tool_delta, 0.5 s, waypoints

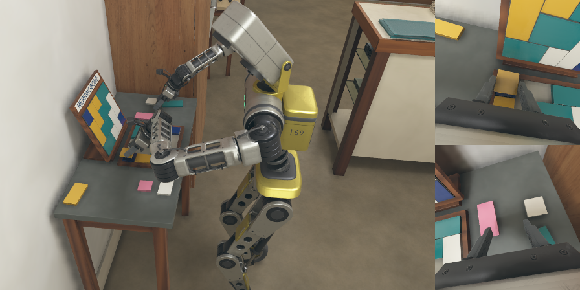R -223 966 1468, -58 81 5, 9 0 100, 66. L -289 958 1118, -64 77 7, 11 0 99, 47. Base. Camera 1017, 4 63 77, 100 -6 0

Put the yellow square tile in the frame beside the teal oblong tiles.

R537572530499499502500 L495594505502500497494 B500500500
